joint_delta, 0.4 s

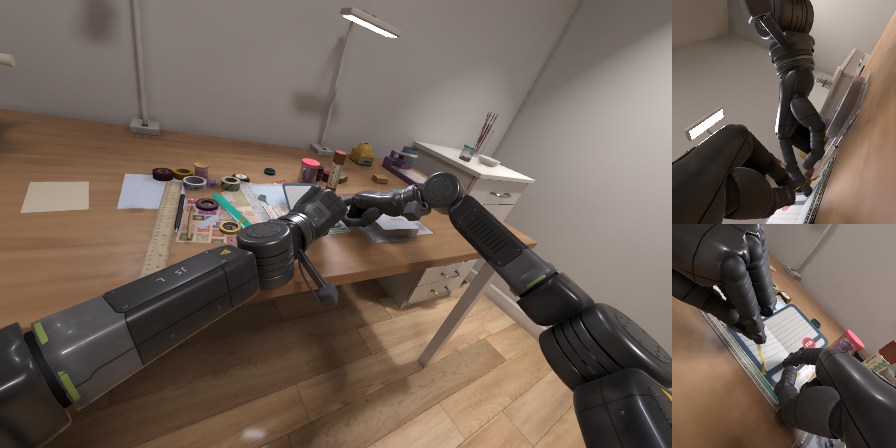R joints 122 60 -77 66 107 -56 -28, 751 -408 747, 22 12 -97, 85 47 25, 0, tips 33 78 94, 29 111 121, 6 40 64, -10 37 59, -22 38 55. L joints 114 -17 -81 49 5 -15 47, 743 -327 787, 71 -45 -54, -10 69 -72, 0, tips 11 -42 125, 17 -52 126, 6 -45 63, -10 -43 56, -22 -42 51. Torso joints 11. Camera 342 -52 1046, 70 -53 -48, -46 -85 27

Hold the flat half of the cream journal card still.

R501498499498498497500500t500500501i501499501m500500500r500500500l500500500 L505501488500513499498501t505485495i502516494m500501501r500500500l501501501
